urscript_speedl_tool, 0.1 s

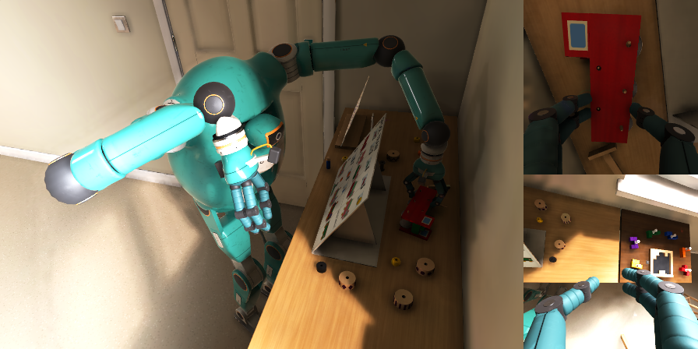R -55 506 499, 26 90 -34, -26 -27 -93, 31, tips 0 -25 145, 12 24 146, -12 24 147. L 420 843 868, -1 100 -3, -79 2 61, 50, tips 0 34 145, 12 -33 146, -12 -33 147. Base. Camera 907, -7 62 78, 99 11 0

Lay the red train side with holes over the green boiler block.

speedl(in_tool([0.000, 0.000, 0.000, 0.00, 0.00, 0.00]), a=5) # right
rq_move(192) # right
set_thumb([0.000, 0.000, 0.000]) # right
set_index([0.000, 0.000, 0.000]) # right
set_middle([0.000, 0.000, 0.000]) # right
speedl(in_tool([0.000, 0.000, 0.000, 0.00, 0.00, 0.00]), a=5) # left
rq_move(159) # left
set_thumb([0.000, 0.126, 0.025]) # left
set_index([0.000, -0.101, 0.011]) # left
set_middle([0.000, -0.101, 0.010]) # left
set_base([0.000, 0.000, 0.00])
